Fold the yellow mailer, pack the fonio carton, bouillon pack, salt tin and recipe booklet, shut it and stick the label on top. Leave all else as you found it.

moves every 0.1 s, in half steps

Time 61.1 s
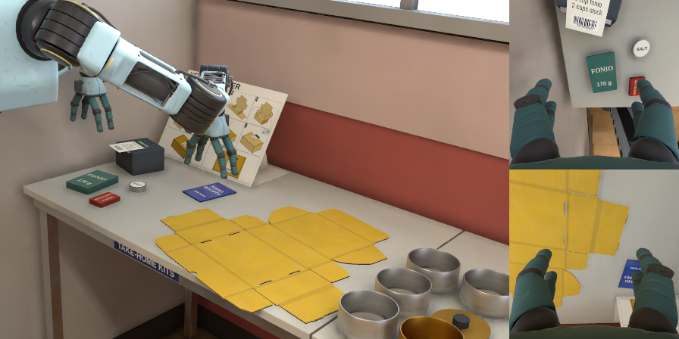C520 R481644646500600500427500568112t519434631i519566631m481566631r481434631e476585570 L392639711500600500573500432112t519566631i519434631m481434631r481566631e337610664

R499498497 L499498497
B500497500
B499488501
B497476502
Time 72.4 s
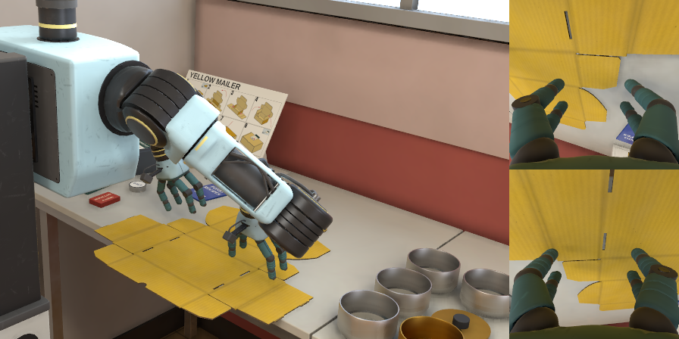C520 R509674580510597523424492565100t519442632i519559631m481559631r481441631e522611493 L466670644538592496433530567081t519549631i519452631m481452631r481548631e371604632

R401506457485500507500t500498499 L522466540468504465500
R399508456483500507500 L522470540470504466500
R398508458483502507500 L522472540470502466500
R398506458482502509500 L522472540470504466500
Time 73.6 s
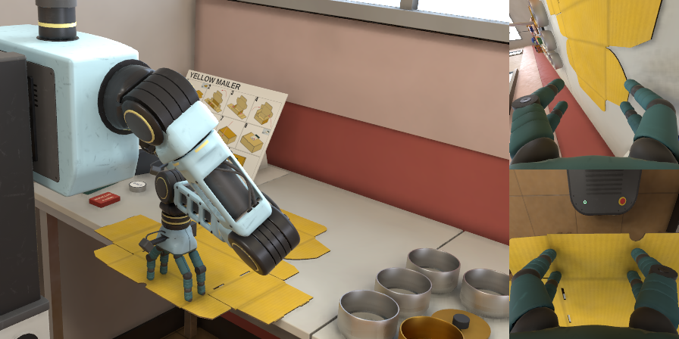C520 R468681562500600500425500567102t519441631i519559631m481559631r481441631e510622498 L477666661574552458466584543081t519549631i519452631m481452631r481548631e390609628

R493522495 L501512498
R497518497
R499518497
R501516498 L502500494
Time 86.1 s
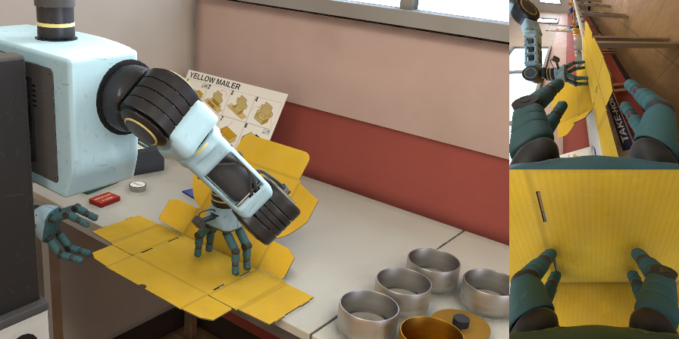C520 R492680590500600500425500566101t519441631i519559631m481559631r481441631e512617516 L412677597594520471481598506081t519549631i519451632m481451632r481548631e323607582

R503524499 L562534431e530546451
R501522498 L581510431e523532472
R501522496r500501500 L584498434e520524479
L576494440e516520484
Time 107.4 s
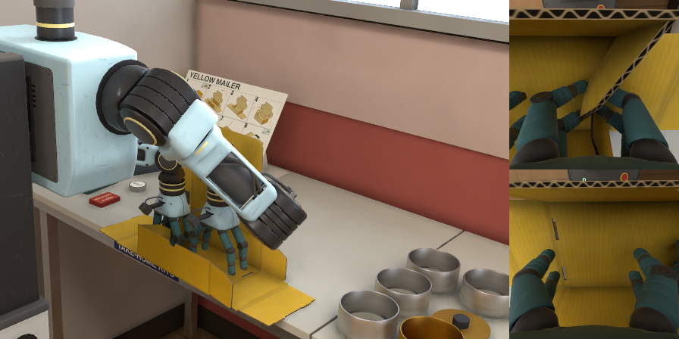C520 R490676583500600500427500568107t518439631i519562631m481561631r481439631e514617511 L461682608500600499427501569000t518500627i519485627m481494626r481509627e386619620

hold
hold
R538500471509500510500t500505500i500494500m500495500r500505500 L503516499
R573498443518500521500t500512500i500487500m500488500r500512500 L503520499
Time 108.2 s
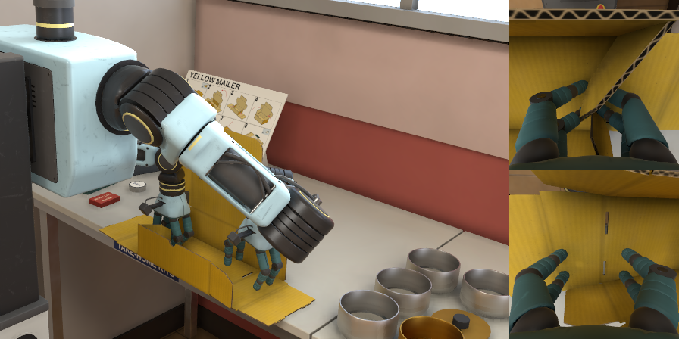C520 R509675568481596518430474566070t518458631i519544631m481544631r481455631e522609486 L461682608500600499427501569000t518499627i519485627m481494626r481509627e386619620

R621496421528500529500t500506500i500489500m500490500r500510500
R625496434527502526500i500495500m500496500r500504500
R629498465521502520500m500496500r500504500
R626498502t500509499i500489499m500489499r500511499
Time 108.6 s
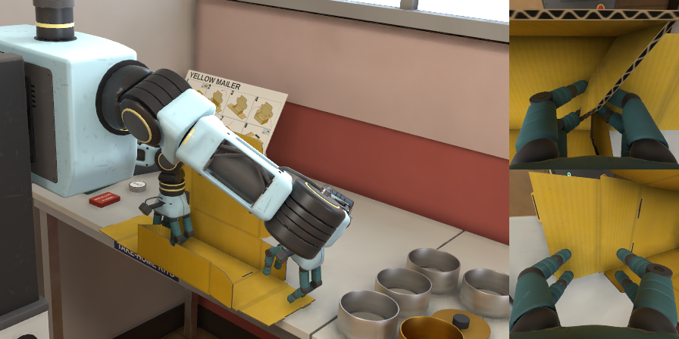C520 R529675559468589531435455561060t518462631i519538631m481539631r481461631e524601473 L461682608500600499427501569000t518499627i519485627m481494626r481509627e386619620

R607500546506500506500t500501500i500499500m500499500r500502500
R579500576i500502500
R534500584t500496500
R494498576i500503500
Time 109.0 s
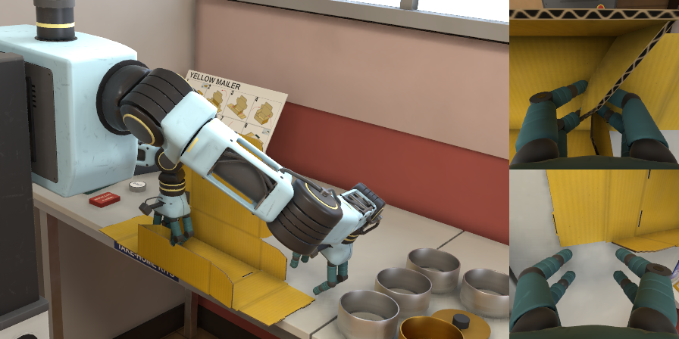C520 R540675569465588533436452561059t518462631i519538631m481538631r481463631e525605485 L461682608500600499427501569000t518499627i519485627m481494626r481509627e386619620

R461498550501500496500
R444498521r500499500
R438500489504500495500
R437500467506500494500
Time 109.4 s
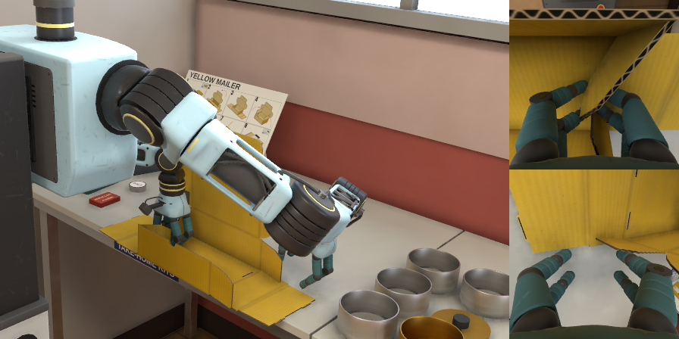C520 R533674573467588533435453560060t518462631i519538631m481538631r481462631e524606486 L461682608500600499427501569000t518499627i519485627m481494626r481509627e386619620

R435500460509500493500 Lt501498499
R432502465509500493500 Lt501497498
R426500482509498493500 Lt501494497
R423500501508498494500e497492473 Lt502491496
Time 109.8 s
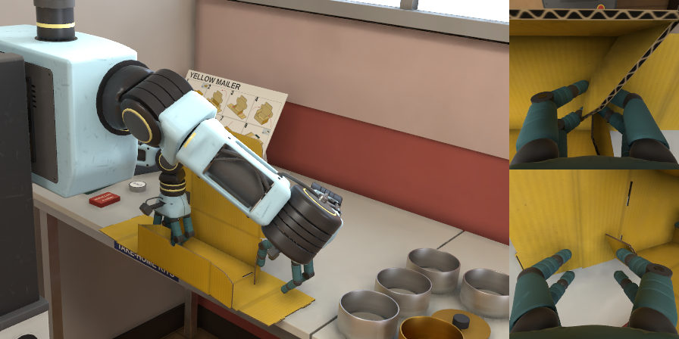C520 R521674567472588538433454558060t518462631i519538631m481538631r481462631e523604476 L461682608500600499427500569000t518501627i519486627m481494625r481509627e386619620

R424500518509498493500 Lt502487494
R428500530512500491500 Lt503485493
R436500543512500489500
R447500556512500489500
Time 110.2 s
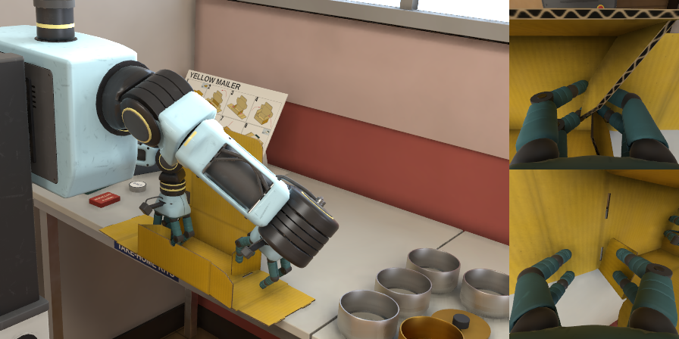C520 R510674572477587543430454555060t518462631i519538631m481536631r481462631e522605475 L461682608500600499428501569000t519500627i519486627m481494625r481509627e386619620

R458500566512500489500
R472500569512500491500
R484500552m500504500
R494502523503500497500
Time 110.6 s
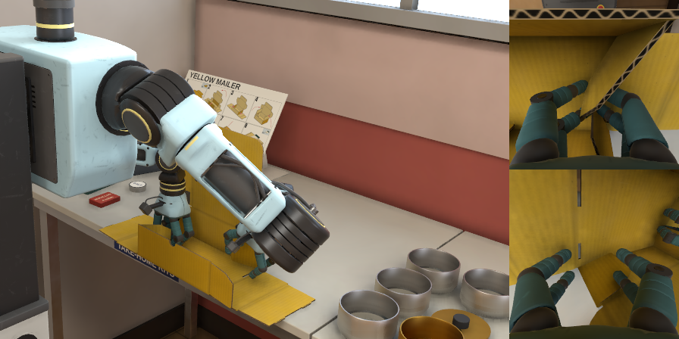C520 R505674582480586548428454552060t518462631i519538631m481537631r481462631e520610481 L461682608500600499428501569000t519500627i519485627m481494625r481509627e386619620

R500502470494500504500
R503504425488500511500m500503500
R511504389483500517500
R521504374481500519500m500501500
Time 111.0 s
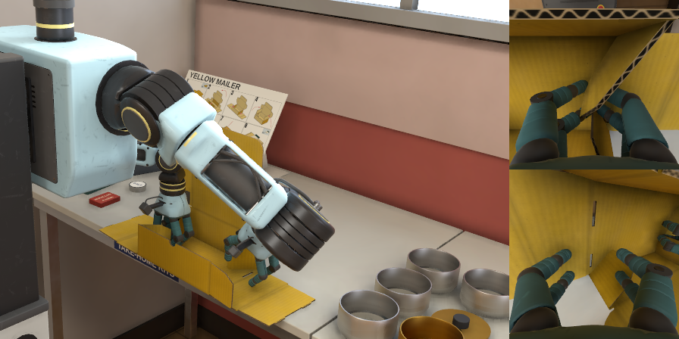C520 R506675571476587543431454555060t518462631i519538631m481540631r481462631e521607476 L461682608500600499428501569000t519500627i519485627m481494625r481509627e386619620

R536502366481500519500m500499500
R545500365483500517500
R544500363485500514500m500498500
R531500363488498511500
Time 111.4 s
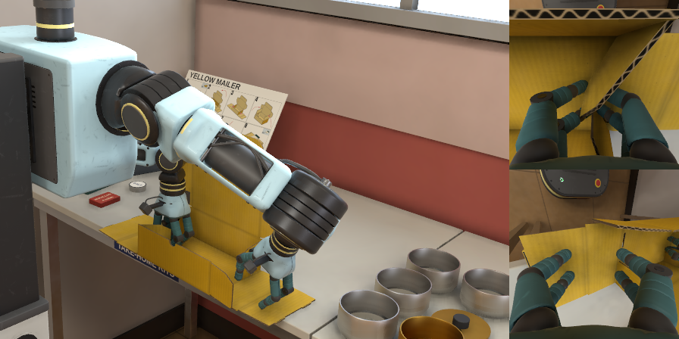C520 R512675549468588535435453560060t518462631i519538631m481539631r481462631e523593463 L461682608500600499428501569000t519500627i519485627m481494625r481509627e386619620

R499500370491498507500
R466500386
R435500424
R421500466
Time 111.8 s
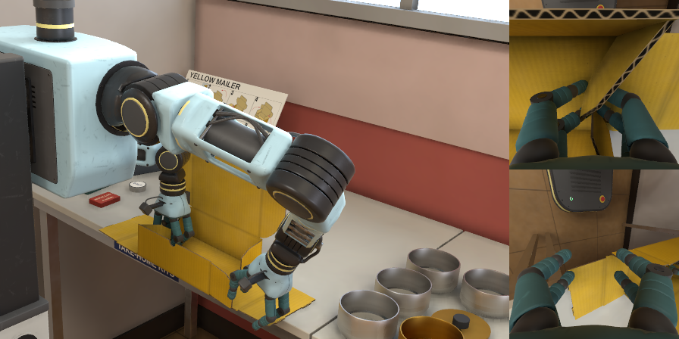C520 R507675532466588532435453560060t518462631i519538631m481538631r481462631e523578456 L461682608500600499428501569000t519500627i519485627m481494625r481509627e386619620

R431498514
R456498546
R493498561
R526500564
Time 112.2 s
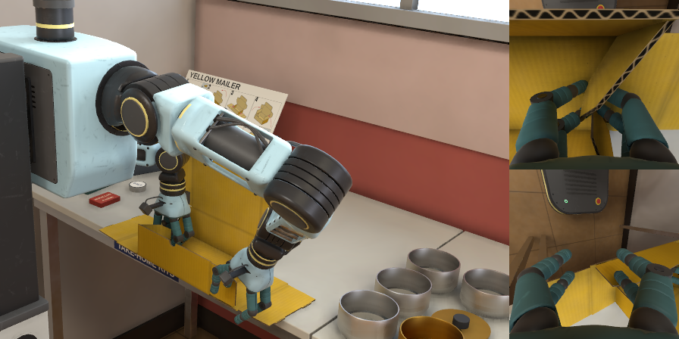C520 R500674538466588532435453560060t518462631i519538631m481538631r481462631e522582456 L461682608500600499428501569000t519500627i519485627m481494625r481509627e386619620

R539500569
R536500574
R521500579
R502500579m500501500
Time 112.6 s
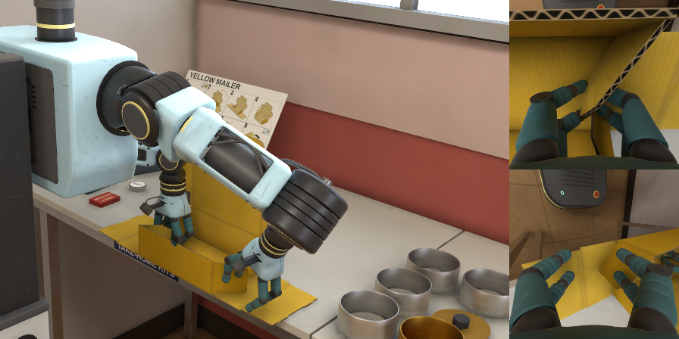C520 R505674549465588532436453560060t518462631i519538631m481537631r481462631e522592462 L461682608500600499427501569000t519500627i519485627m481494625r481509627e386619620

R486500578
R472500575
R457500568m500502500
R445500559
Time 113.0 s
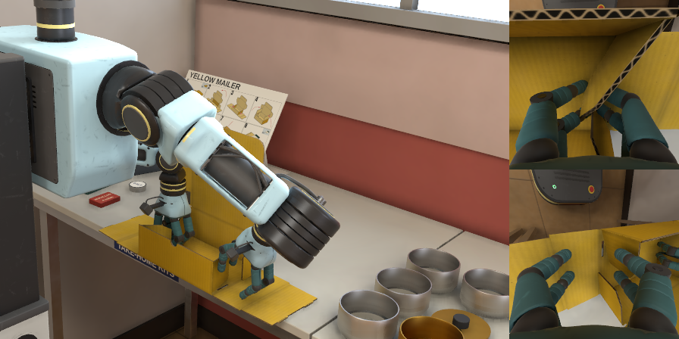C520 R500674561466588532435453560057t518462631i519535631m481538631r481462631e521602470 L461682608500600499427501569000t519500627i519485627m481494625r481509627e386619620

R434500545m500501500
R427500532i500505500
R445500517
R468500508i500504500
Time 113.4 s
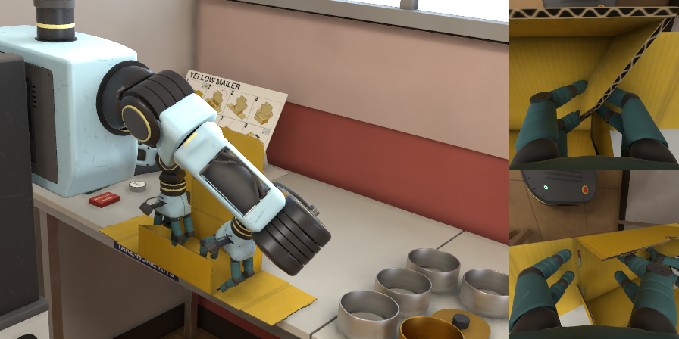C520 R491674566466588532436453561059t518462631i519537631m481539631r481462631e519608474 L461682608500600499427501569000t519499627i519485627m481494625r481509627e386619620

Ri500504501
hold
R496502499500500500500
Ri500504500
Ri500504500
R508498477501502504500
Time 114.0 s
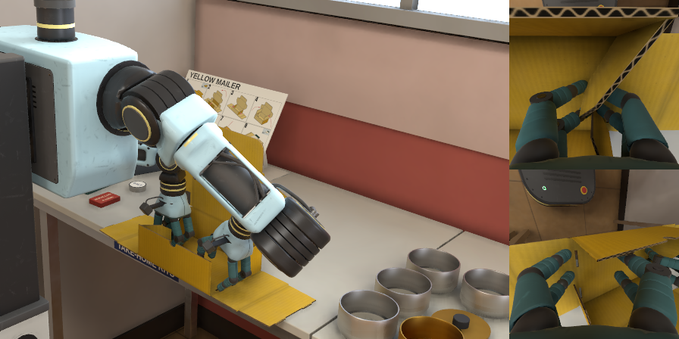C520 R490674566466588532436453561060t518462631i519538631m481539631r481462631e519609475 L461682608500600499428501569000t519499627i519485627m481494625r481509627e386619620

R525490435501504515500i500504500
R541484396502508526500
R553482368501510532500
R546494363507510534500i500499500
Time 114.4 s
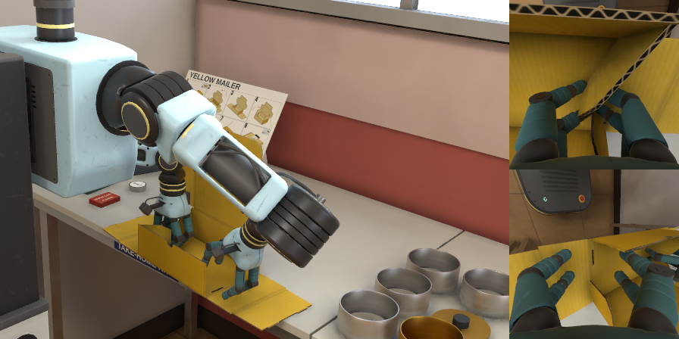C520 R494672553458584534444446563065t518462631i519543631m481539631r481462631e521598464 L461682607500600498428501569000t519499627i519484627m481494625r481508626e386619620

R534516368513512536500i500497500
R517546379520514534500i500497500
R503576393525516532500i500497500
R497594406530516530500
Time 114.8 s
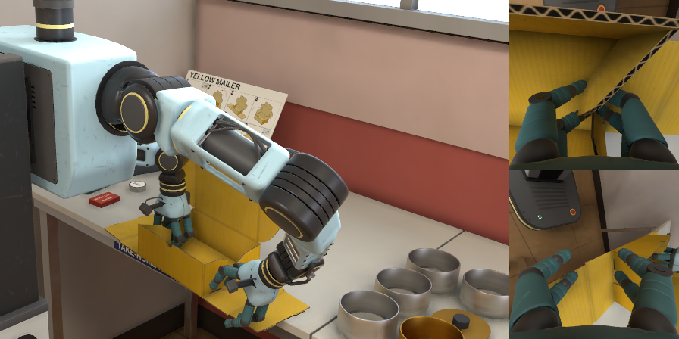C520 R498676533445570545461430560062t518462631i519540631m481539631r481473630e521584455 L461682607500600498428501569000t519499627i519484627m481494625r481508626e386619620

R498608415535516527500r500487501
R520598437543516522500i500499500r500493500
R547584461549516513500r500498500e423626509
R568568488549520506500e419628527
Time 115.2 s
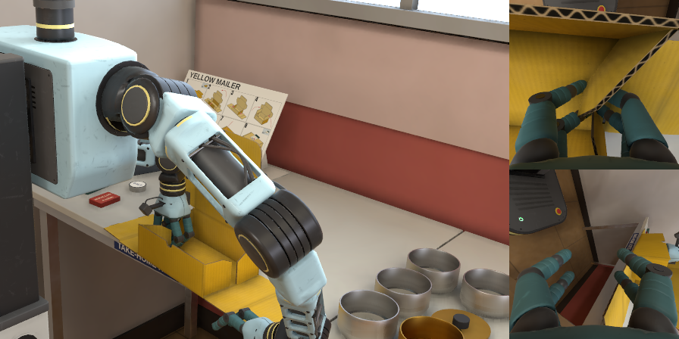C520 R500692522441550563476414545061t518462631i519539631m481539631r481462631e512600453 L461682607500600499428501569000t519499627i519484627m481494625r481508626e386619620

R575552509544528503500e422620543
R567536528532538500500e430594537
R554520544518548498500m500499500e433560515
R539508545507544498500e446534498
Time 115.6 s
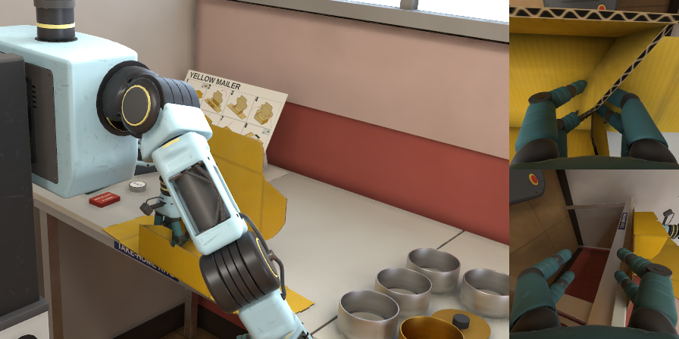C520 R511699525454534582484406530061t518462631i519539631m481539631r481462631e500616459 L462682608500600499428501569000t519499627i519484627m481494625r481509626e386619620

R525500532501532498500e463514491
Re481504493
hold
hold
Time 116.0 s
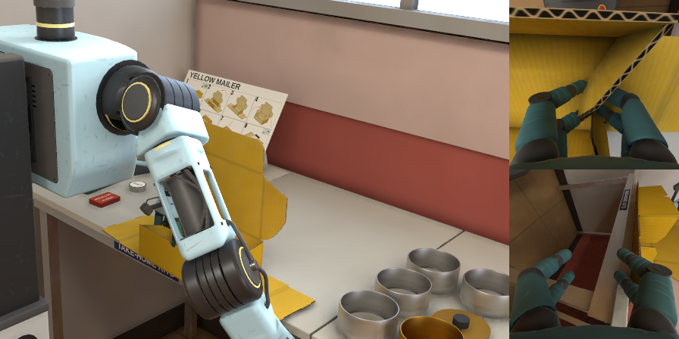C520 R514699529465534587487406532061t518462631i519539631m481538631r481462631e495618458 L462682608501600499427501569000t519499627i519484627m481494626r481509626e386619619

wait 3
R499500504
R498500506m500501500
hold
hold
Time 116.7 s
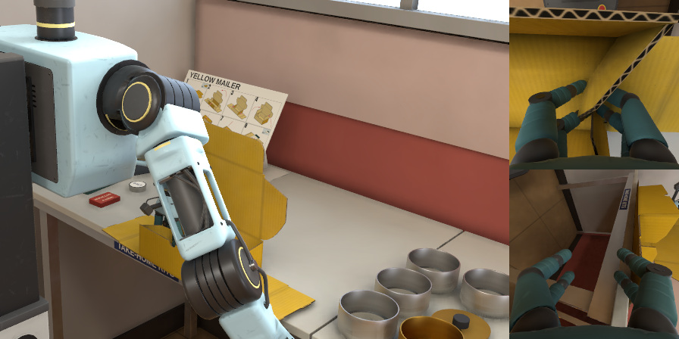C520 R514699529466534587487406532061t518462631i519539631m481538631r481462631e495618458 L462682608500600499427501569000t519499627i519484627m481494626r481509626e386619619

hold
R494466498500502500500e487480466
R488432492e475462438
R486404493500496500500e479446427
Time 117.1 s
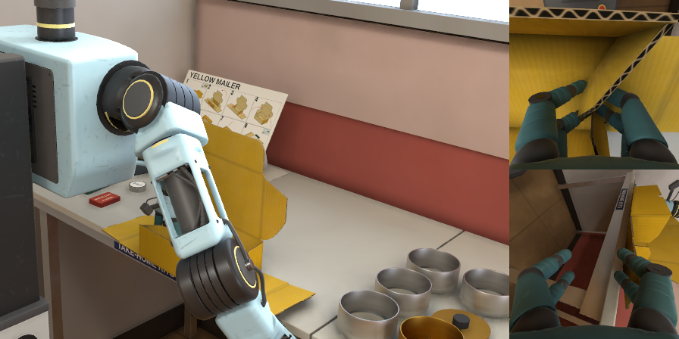C520 R513693528466534588488406532061t518462631i519539631m481538631r481462631e493616454 L462682608500600499427501569000t519499627i519484627m481494626r481509626e386619620

R485394501498486499500
R482394509496472499500
R478400515491462495500
R476412521486456491500
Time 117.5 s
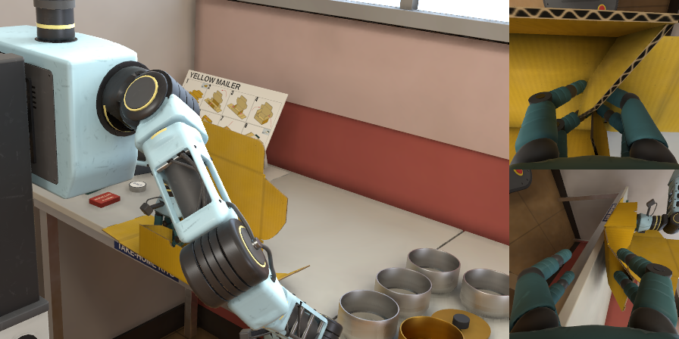C520 R510676529455538581481408533061t518462631i519539631m481538631r481462631e496605445 L462682608500600499427501569000t519499627i519484627m481494625r481508626e386619620

R479422529483454488500e578422502
R485432537480456485500e583428518
R491440544478458484500e582436531
R498444554478460479500m500503500
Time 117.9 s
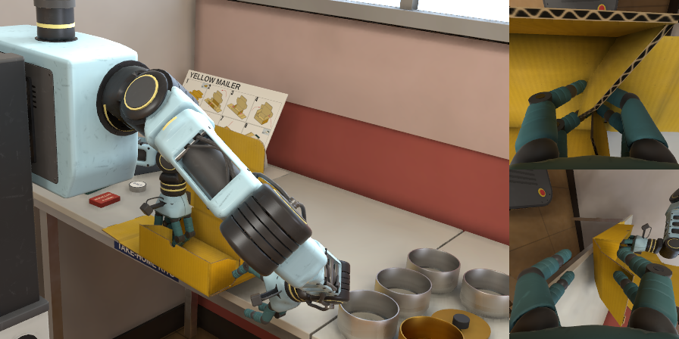C520 R507666534441551563465414537061t518462631i519539631m481537631r481462631e508593446 L462682608500600499427501569000t519499627i519484627m481494625r481509626e386619620

R504448567478466478500
R510450580478476478500
R514456592480490478500
R511460601480502478500
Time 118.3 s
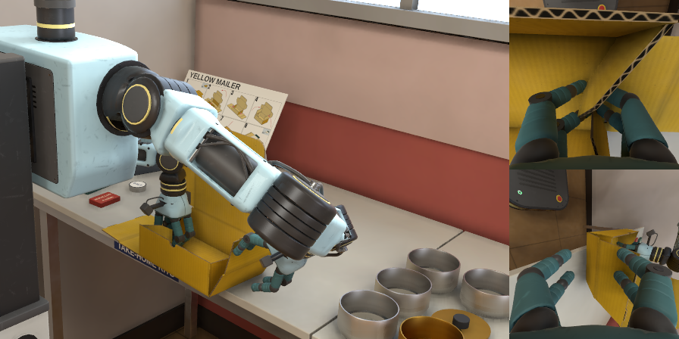C520 R509658546441565548450424541061t518462631i519539631m481538631r481462631e517591454 L462682608500600499427501569000t519499627i519484627m481494625r481509626e386619620

R505466606482512479500
R486474601484516480500m500503501
R467482594485518482500
R451498580490514486500
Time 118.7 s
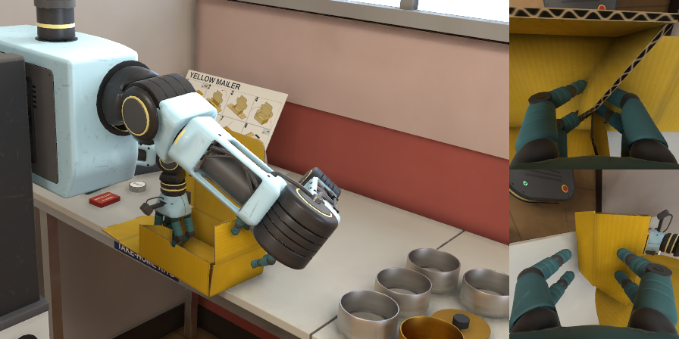C520 R507655562452575545446434552061t518462631i519539631m481539632r481462631e519598462 L462682608500600499427501569000t519499627i519484627m481494625r481509626e386619620

R447512568494508492500
R451532555m500501500
R459546545497500497500
R467556535491500490500
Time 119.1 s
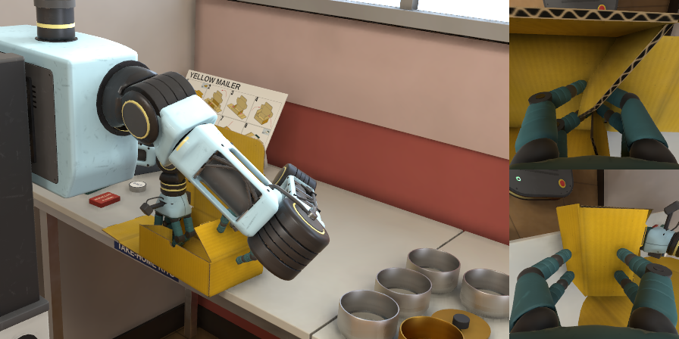C520 R499660570455577545445437554061t518462631i519539631m481539632r481462631e518607470 L462682608500600499427501569000t519499627i519484627m481494625r481509626e386619620

R473558529481500481500
R478548522471500473500m500501499
R483534517467500467500
R487524514464500464500
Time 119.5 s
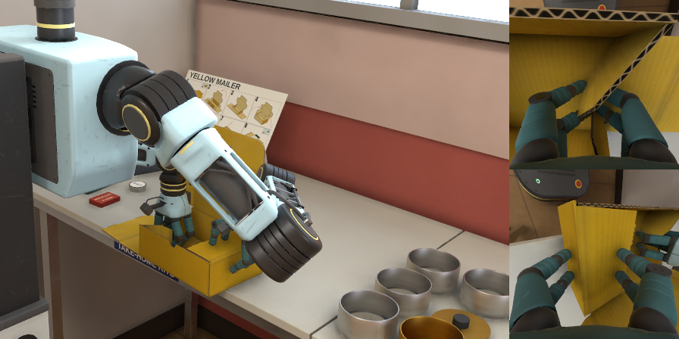C520 R496667573467588533437453562061t518462631i519539631m481540631r481462631e517613478 L462682608500600499427501569000t519499627i519484627m481494625r481509626e386619620

R489518513464502462500i500499500m500499500
R492516512463502462500
R492514510463502462500
R492514510463500462500m500499500e497510588
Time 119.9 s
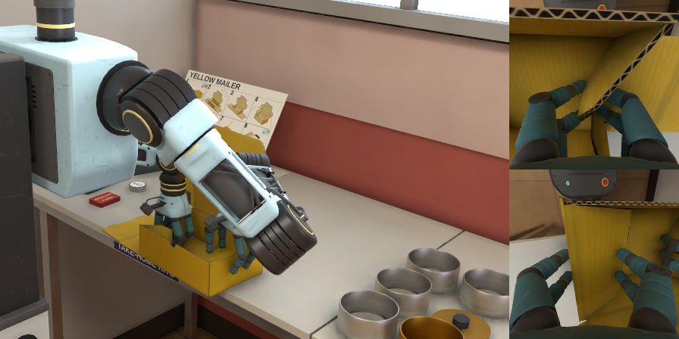C520 R495670574486598514431480569061t518461631i519538631m481539631r481461631e516617490 L462682608500600499427501569000t519499627i519484627m481494625r481509626e386619620

R493514508466500465500t500501501
R496512505475500474500
R499508504484500486500r500502500
Rt501502500
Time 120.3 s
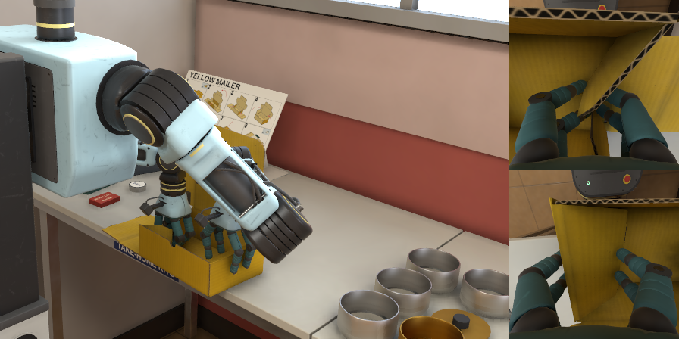C520 R495671575500600501429499571061t518460632i519538631m481539631r481460631e515617501 L462682608501600499427501569000t519498627i519483627m481494625r481509626e386619619

Ri500495500m500495500r500505500
Rt500506499i500490499m500490499r500510499
R500502500500500500500i500491499
Ri500492499m500493500
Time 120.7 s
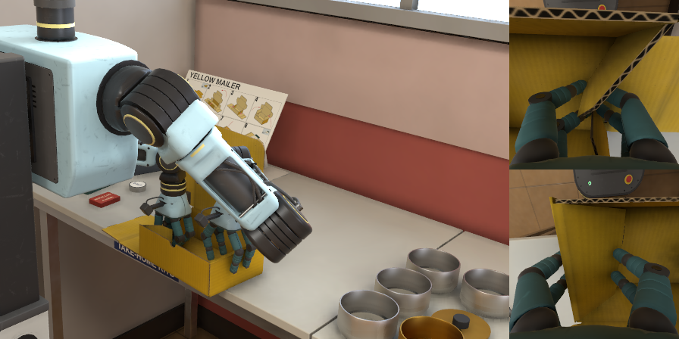C520 R495672575500600500429500571054t519462631i519533631m481532630r481462631e515617502 L462682608500600499427501569000t519499627i519484627m481494625r481509626e386619619

Rt500503500i500498500m500499501r500506500
Rt500501500i500501500m500502501r500504500
Ri500502500m500503500r500502500
R500504500t500506499i500496499m500496499r500510499
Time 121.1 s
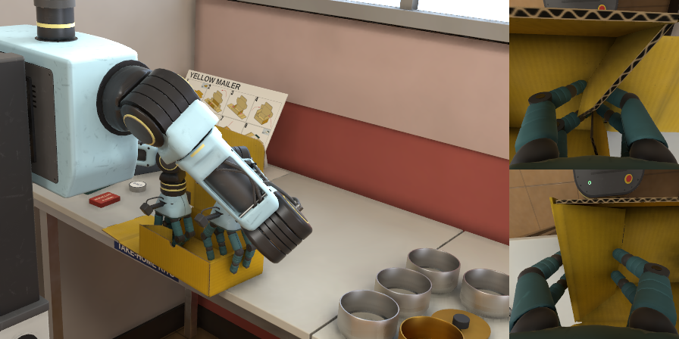C520 R495672575500600500429500571055t519462631i519533631m481534631r481462631e515617501 L462682608500600499427501569000t519499627i519483627m481494625r481509626e386619620

R504508495t500511499i500489499m500489499r500517498
R507516492t500514498i500485497m500485497r500521496
R507522492t500515498i500484497m500484497r500522496
R506526494t500514497i500485496m500485496r500522495
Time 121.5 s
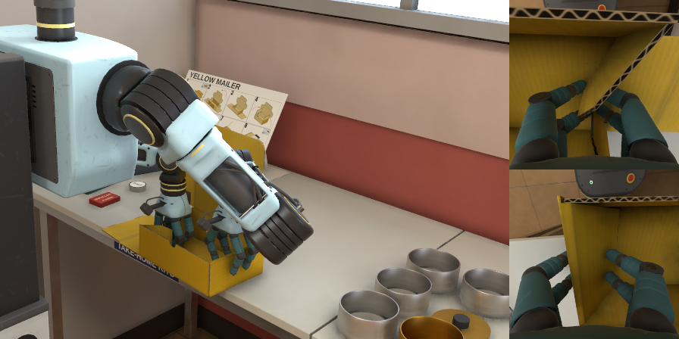C520 R496673573501600500430501571036t519470630i519523629m481523629r481471630e516617500 L462682608500600499427501569000t519499627i519484627m481494625r481509626e386619620

R503526497t500512497m500488497r500520495
R501524496t500511498i500491498r500519495
R501520498i500493498m500493498r500518495
Rt500506499i500495499r500515496
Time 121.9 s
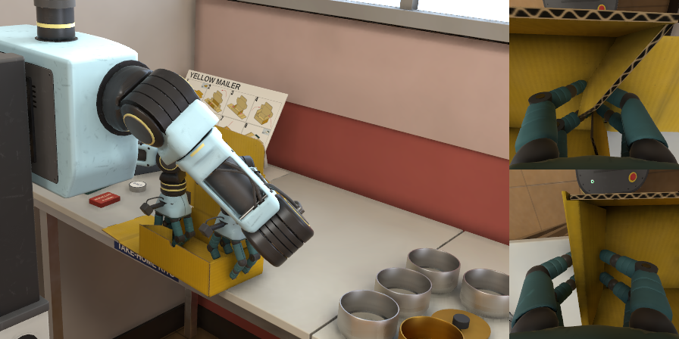C520 R498676572501600500430501571020t519478629i519514627m481515627r481479629e516617499 L462682608500600499427501569000t519499627i519484627m481494625r481509626e386619620

Rt500501501i500502502m500501501r500508499
Rt500498501i500506502m500505502r500503500
Rt500496502i500509503m500509503r500499501
Rt500495501i500509502m500509502r500498501
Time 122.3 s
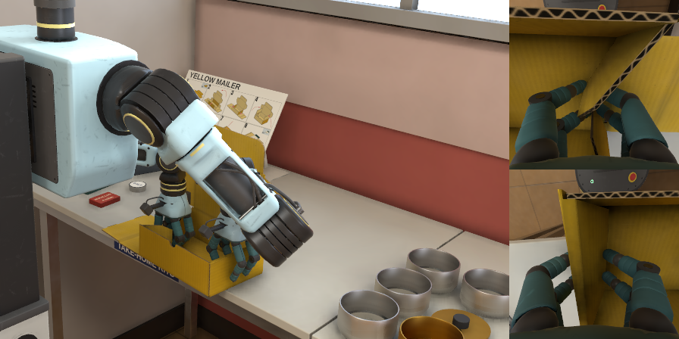C520 R498677572501600500429500571030t519474630i519521630m481521630r481476630e515618498 L462682608500600499427501569000t519498627i519483627m481494625r481509626e386619620

Rt500496501i500507502m500508502r500497501
Ri500502500m500503500r500499500
Rt500502499i500495499m500496499r500505499
Rt500507498i500488497m500488497r500511497
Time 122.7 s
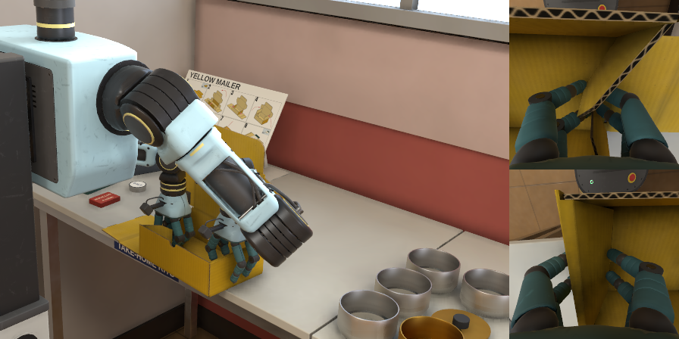C520 R497677572500600500429500571035t519473630i519524630m481524630r481475630e515618498 L462682608501600498427501569000t519498627i519483627m481494625r481508626e386619620

R501502498t500510497i500484495m500484495r500516495
R503502499t500515495i500475490m500476490r500526490
R503502499t500516495i500478490m500478490r500528488
R503500499t500514495i500482491m500482492
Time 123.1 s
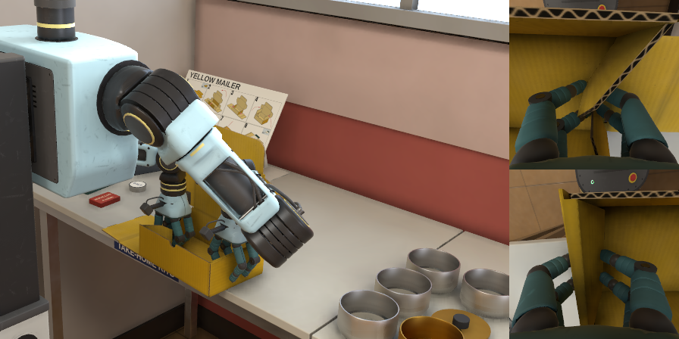C520 R498678571500600500430500571017t519480628i519513627m481513627r481480629e516618498 L462682608500600499427501569000t519498627i519483627m481494625r481509626e386619620

R503498497i500483492
Ri500486493m500486494
R500494500t500508497i500489495m500489495r500521490
R497492501i500492496m500492496r500518491
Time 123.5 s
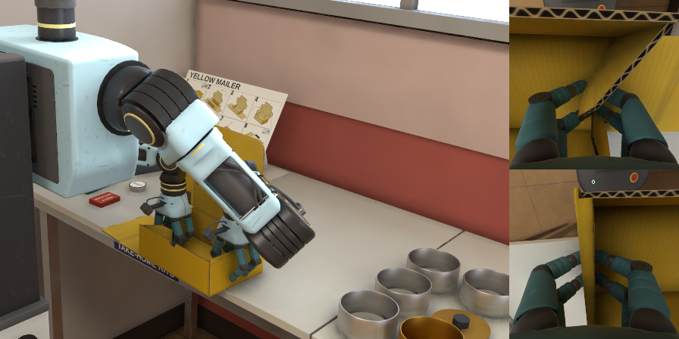C520 R499678571500600500430500571005t519485627i519507625m481507625r481486627e516617497 L462682608500600499427501569000t519499627i519484627m481494625r481509627e386619620

R497490501t500515495i500484493m500484493r500526487
R499488502
R499486502
Ri500483491m500483490r500525486
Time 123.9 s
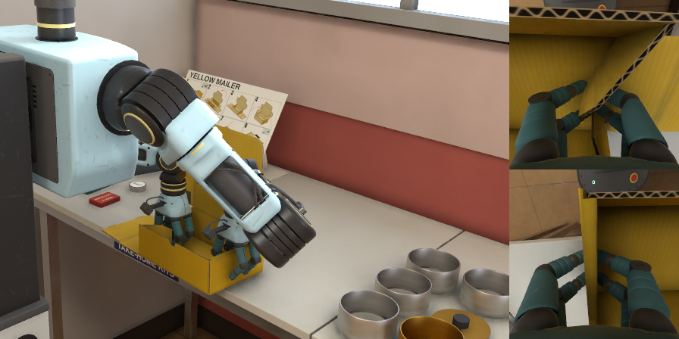C520 R499676570500600500429500571004t519488627i519507627m481508627r481488628e516617497 L462682608500600498427501569000t519499627i519484627m481494625r481509627e386619620

R497488501m500482490
Ri500482490
hold
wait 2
R501496504500498500500
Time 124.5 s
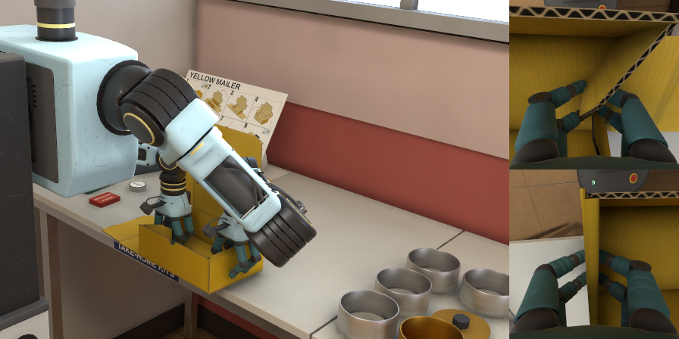C520 R499676570500600500429500571004t519488627i519507627m481508627r481488628e517617496 L462681608501600498427502569000t519499627i519484627m481494625r481509627e386619620

R504496508500496500500
R507496511500492500500
R510496514500492500500
R510496514500492500500
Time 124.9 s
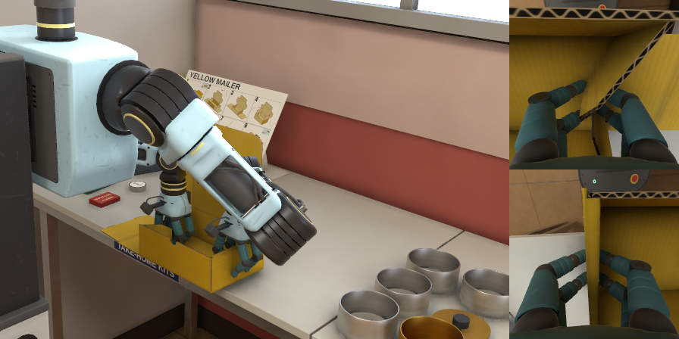C520 R500676572500600500427500568004t519488627i519508627m481508627r481488628e517616497 L462681608501600498427502569000t519499627i519484627m481494625r481509627e386619620

R509496512500492500500
hold
hold
R501492503
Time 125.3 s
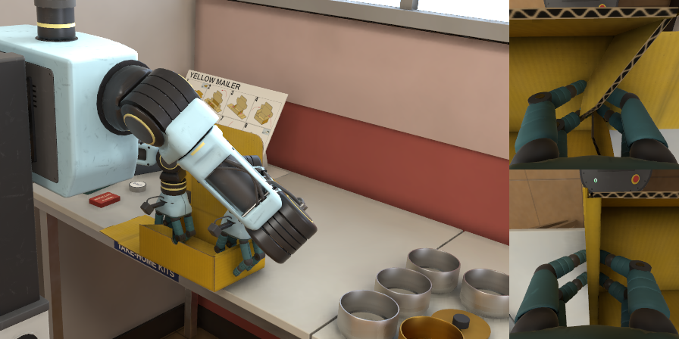C520 R501676573500600500425500566004t519488627i519508627m481508627r481488628e517616499 L462681608501600498427502568000t519499627i519484627m481494625r481509627e386619620

hold
hold
hold
R500500500t500506498i500491496m500490496r500514494
Rt500501500i500501500m500499500r500499500
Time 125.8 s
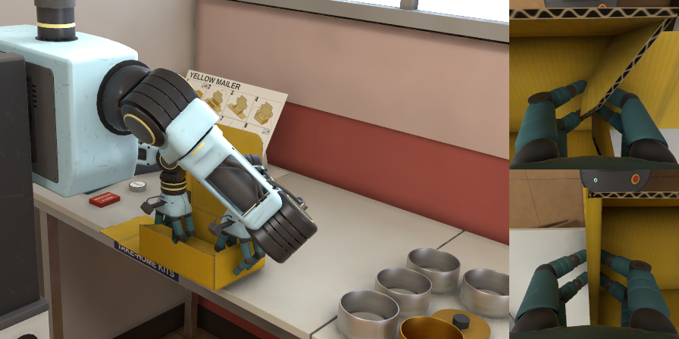C520 R501675573500600500425500566004t519488628i519508627m481508627r481488628e517616499 L462681608501600498427502568000t519499627i519484627m481494625r481509627e386619620

Rt500498500i500502500m500502500r500498500
Rt500496500i500504500m500504500r500496500
Rt500496500i500504500m500504500r500497500
Rm500503500
